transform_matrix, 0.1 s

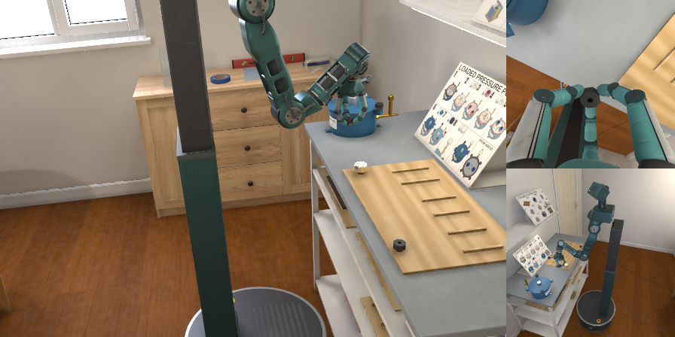R 392 128 142, 0 -1 -100, -1 -100 1, 25, tips 0 -21 152, 18 10 152, -18 10 151. Base. Camera -76 -1428 782, 8 89 -45, 99 -12 -8
matrix: 1.000 -0.005 -0.003 0.392 -0.005 -1.000 -0.006 0.128 -0.003 0.006 -1.000 0.142; gripper: 0.025; thumb: 0.000 -0.021 0.152; index: 0.018 0.010 0.152; middle: -0.018 0.010 0.151
base: 0.000 0.000 0.000

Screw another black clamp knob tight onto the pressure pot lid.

matrix: 0.987 0.161 0.000 0.394 0.161 -0.987 0.000 0.185 0.000 0.000 -1.000 0.150; gripper: 0.010; thumb: 0.000 -0.007 0.146; index: 0.001 0.000 0.143; middle: -0.001 0.001 0.142
